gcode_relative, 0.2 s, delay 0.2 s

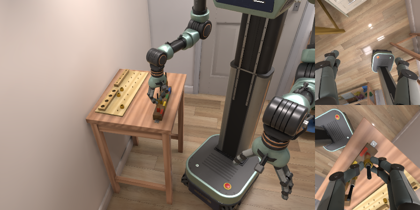R 343 -253 113, 3 -1 -100, 94 -33 4, 10, tips 0 -15 144, 12 14 146, -12 11 146. L 524 335 253, 0 0 -100, 0 -100 0, 126, tips 0 75 145, 12 -74 147, -12 -74 147. Base. Camera 972 410 850, -52 -56 -65, -69 72 -6

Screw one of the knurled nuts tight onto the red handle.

T1 G91 G1 X0.6 Y0.7 Z0.0 A-0.1 B0.0 C-24.4 S0.0
T1 M100 (thumb) 0.0 -1.5 1.5
T1 M100 (index) 0.0 1.0 1.0
T1 M100 (middle) 0.0 1.5 1.0
